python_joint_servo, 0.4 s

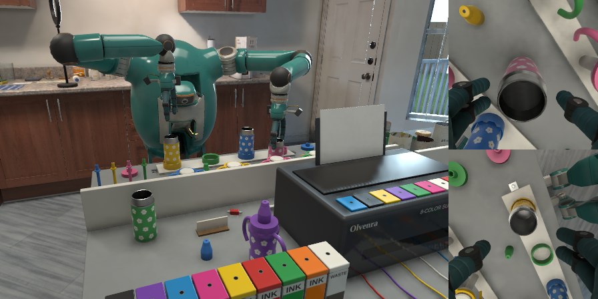R joints 102 55 -67 131 -76 90 118, 305 -82 221, -1 1 -100, -94 33 1, 73, tips 0 -46 146, 12 45 147, -12 45 146. L joints 76 76 -66 110 -90 84 11, 443 286 117, 0 0 -100, 76 -64 0, 74, tips 0 46 146, 12 -45 147, -12 -45 147. Torso joints 470. Base. Camera 1417 -265 491, -88 31 -35, 33 94 0
right.servo_j([1.777, 0.954, -1.169, 2.281, -1.328, 1.571, 2.061])
right.gripper.move(0.073)
right.move_thumb(0.000, -0.046, 0.146)
right.move_index(0.012, 0.045, 0.147)
right.move_middle(-0.012, 0.045, 0.146)
left.servo_j([1.332, 1.323, -1.143, 1.912, -1.579, 1.461, 0.189])
left.gripper.move(0.074)
left.move_thumb(0.000, 0.046, 0.146)
left.move_index(0.012, -0.045, 0.147)
left.move_middle(-0.012, -0.045, 0.147)
torso.move(0.470)
base.move(0.000, 0.000, 0.000)

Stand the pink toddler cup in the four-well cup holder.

right.servo_j([1.782, 0.955, -1.166, 2.283, -1.325, 1.574, 2.064])
right.gripper.move(0.074)
right.move_index(0.012, 0.045, 0.146)
left.servo_j([1.314, 1.313, -1.188, 1.909, -1.615, 1.404, 0.195])
torso.move(0.469)
